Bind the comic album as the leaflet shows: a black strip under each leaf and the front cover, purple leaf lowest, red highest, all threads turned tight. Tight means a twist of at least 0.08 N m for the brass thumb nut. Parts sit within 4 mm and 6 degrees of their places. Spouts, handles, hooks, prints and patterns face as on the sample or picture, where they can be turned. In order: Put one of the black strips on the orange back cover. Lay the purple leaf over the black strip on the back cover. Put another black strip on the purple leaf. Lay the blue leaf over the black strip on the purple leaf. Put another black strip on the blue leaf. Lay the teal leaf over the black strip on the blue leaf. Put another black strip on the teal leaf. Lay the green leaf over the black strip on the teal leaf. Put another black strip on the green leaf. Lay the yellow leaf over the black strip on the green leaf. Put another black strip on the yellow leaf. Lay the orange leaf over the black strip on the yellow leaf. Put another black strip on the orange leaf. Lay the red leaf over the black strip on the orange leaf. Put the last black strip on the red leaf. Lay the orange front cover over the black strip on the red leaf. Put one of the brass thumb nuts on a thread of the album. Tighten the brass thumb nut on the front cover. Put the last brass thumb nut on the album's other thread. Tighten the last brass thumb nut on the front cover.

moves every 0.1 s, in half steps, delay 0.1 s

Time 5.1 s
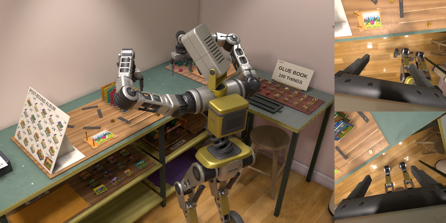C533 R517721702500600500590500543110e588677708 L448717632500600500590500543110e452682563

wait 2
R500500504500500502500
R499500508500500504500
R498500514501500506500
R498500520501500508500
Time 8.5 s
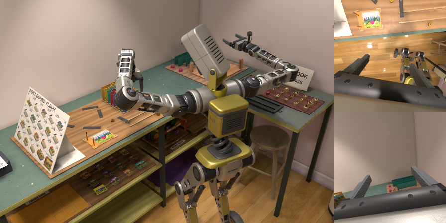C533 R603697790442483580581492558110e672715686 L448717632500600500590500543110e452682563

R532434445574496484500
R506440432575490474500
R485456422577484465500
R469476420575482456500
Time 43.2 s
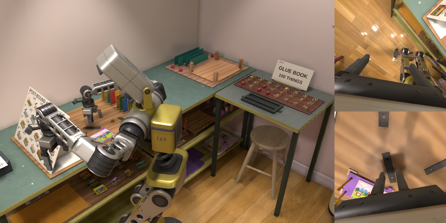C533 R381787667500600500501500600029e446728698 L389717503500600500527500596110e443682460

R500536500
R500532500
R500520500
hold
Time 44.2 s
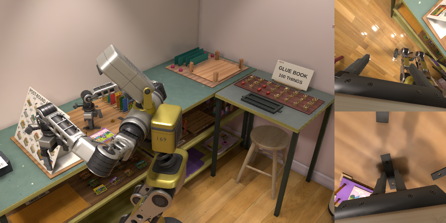C533 R381795667500600500501500600022e446731697 L389717503500600500527500596110e443682460

R500500500500500500493
R500500500500500500504
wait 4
R500486500
R498470498500502500500
R489454489500510500500
R482448478500520500500
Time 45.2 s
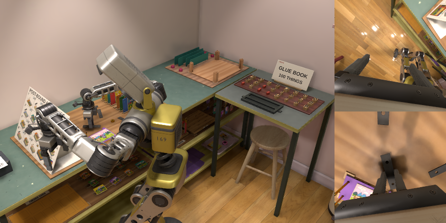C533 R381790666500600500502500600022e446730697 L389717503500600500527500596110e443682460

R480450463500528500500
R485458452500534500500
R494466445500536500500
R503474442500536500500
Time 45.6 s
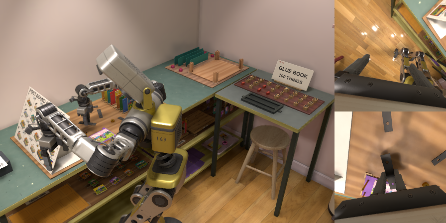C533 R377780658500600500524500597022e441727694 L389717503500600500527500596110e443682460

R509480439500536500500
R516484435500536500500
R522488432500536500500
R528492431498536500500
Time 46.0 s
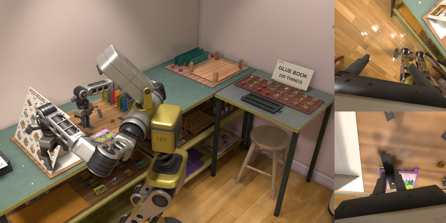C533 R380776644500600500549500587022e436727691 L389717503500600500527500596110e443682460

R528498433498536500500
R525506440500532500500
R519514458500522500500
R511518477498512498500
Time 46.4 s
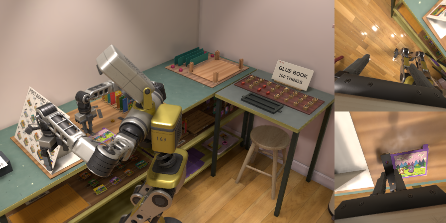C533 R385776631500600500569500573022e431728687 L389717503500600500527500596110e443682460

R505514491498506498500
R500506498500502500500
R500500500
hold
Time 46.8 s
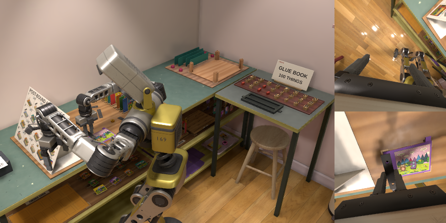C533 R386778629500600500572500570022e431730685 L389717503500600500527500596110e443682460

R500500500
R500506500
R500514500
R500524500
R500530500
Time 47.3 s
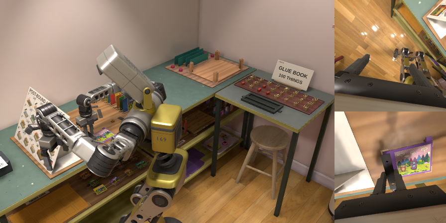C533 R387780628500600500571500570022e431730685 L389717503500600500527500596110e443682460

R500538500
R498542500
R500538500
R500528500
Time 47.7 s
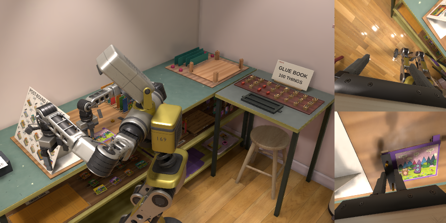C533 R386788629500600500571500570022e431734685 L389717503500600500527500596110e443682460

R500514500
hold
R500500500
hold
R500500500500500500510
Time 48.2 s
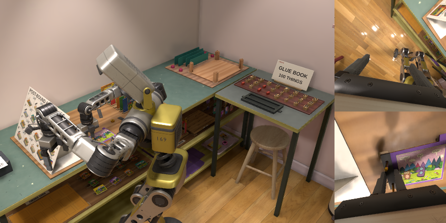C533 R386791629500600500571500570022e432735685 L389717503500600500527500596110e443682460

R500500500500500500508
hold
hold
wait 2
R500484500
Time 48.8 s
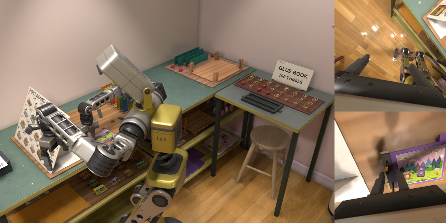C533 R386791629500600500571500570030e432735685 L389717503500600500527500596110e443682460

R500466500
R500446500
R502436504502500500504
R512442519504500502500
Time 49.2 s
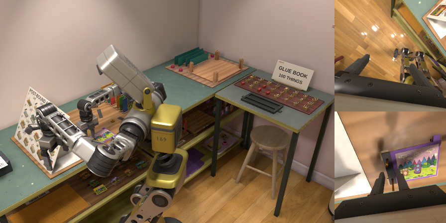C533 R386785628500600500571500570030e431733685 L389717503500600500527500596110e443682460

R526454539506500505500
R541468565509500509500
R553480585511500511500
R558484593513500512500
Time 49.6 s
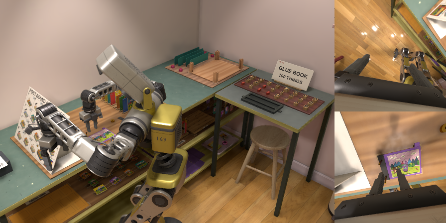C533 R392774637496600504571500570034e437727692 L388717503500600500527500596110e443682460

R560484593513500512500
R560484593513500512500
R559486595513500512500
R559486595515500512500
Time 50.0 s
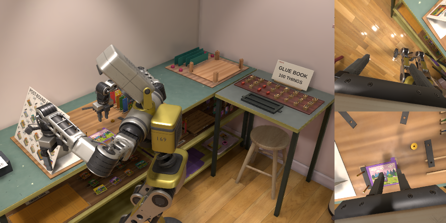C533 R404771657486598513571501570034e459723704 L389717503500600500527500596110e443682460

R560486593515502512500
R562484594513502512500
R561484596513500510500
R559484595513500512500
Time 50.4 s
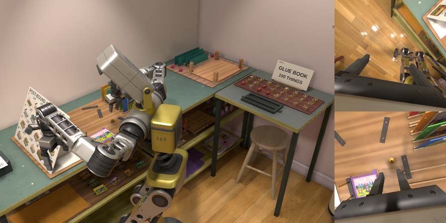C533 R417768678477595523572501570034e488718707 L388717503500600500527500596110e443682460

R560484593513500512500e632474459
R561484596515500512500
R560486593513500512500
R562488594513500512500
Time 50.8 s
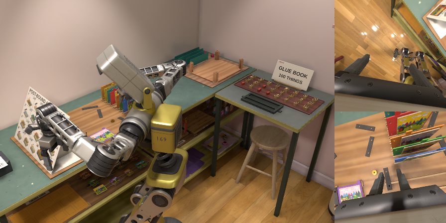C533 R430764698469590531571500570034e517712699 L389717503500600500527500596110e443682460

R560486593513502512500
R556488589513502512500e565494441
R551494580511500509500e546502453
R538498559509500507500
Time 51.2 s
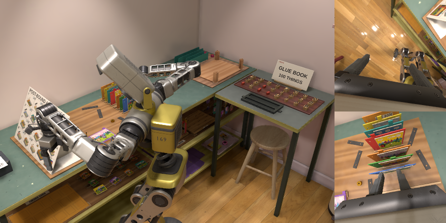C533 R442761718461583540572500570034e535708685 L389717503500600500527500596110e443682460

R524498537506500505500
R510498517504500502500
hold
R500502500
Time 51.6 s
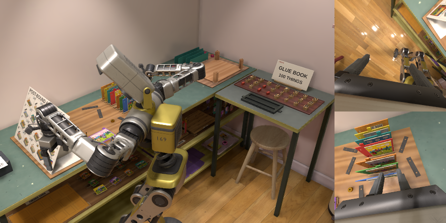C533 R448761728458580543572500570034e539708680 L389717503500600500527500596110e443682460

hold
R500502500
R500512500
R498524500498500500500
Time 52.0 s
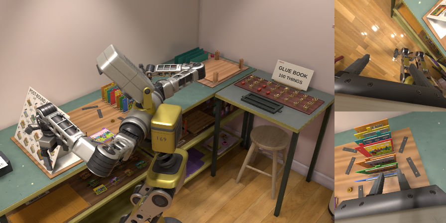C533 R448762728458579544572500570034e539708680 L389717503500600500527500596110e443682460

R498530502
R500530500
R500518500
hold
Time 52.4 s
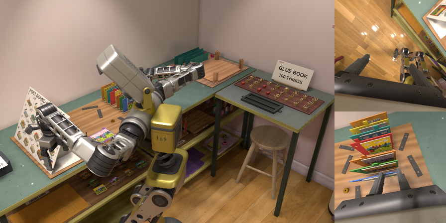C533 R448768728458580543572500570034e538708682 L389717503500600500527500596110e443682460

hold
hold
R500500500500500500480
hold
hold
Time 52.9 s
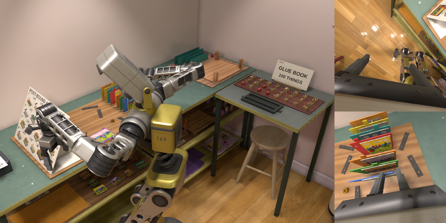C533 R448768728458580543572500570017e538708682 L389717503500600500527500596110e443682460

hold
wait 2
R500486500
R500470500e505502494
R498462496496500496497e498500502
